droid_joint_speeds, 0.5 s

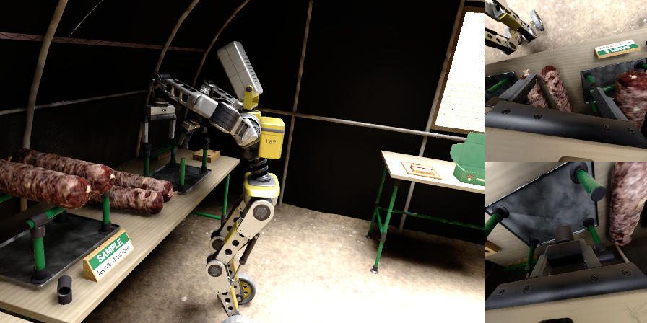R joints 114 37 -105 134 -97 89 -60, 361 -137 250, 37 -17 -91, 40 91 0, 48. L joints 145 65 -122 101 115 -105 -7, 382 349 387, 0 0 -100, 64 77 0, 110. Torso joints 410. Base. Camera 98 1641 732, -3 -95 -30, -99 0 11

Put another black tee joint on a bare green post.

[-0.08, -0.48, 0.12, -0.15, -0.05, -0.11, -0.16, 0.66, 0.00, 0.00, 0.00, 0.00, 0.00, 0.00, 0.00, 0.00, 0.002, 0.000, 0.000, 0.000]
